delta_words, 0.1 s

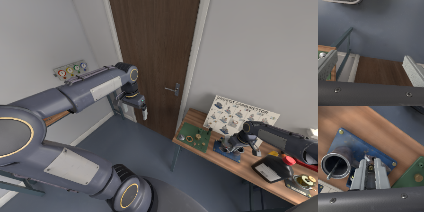R 457 646 300, 0 100 0, -99 0 -13, 11. L -124 403 377, 0 100 0, -90 0 44, 110. Base. Camera 741, 0 68 73, 100 0 0

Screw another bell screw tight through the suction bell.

R right 0 tipaway 0 close 5 L right 0
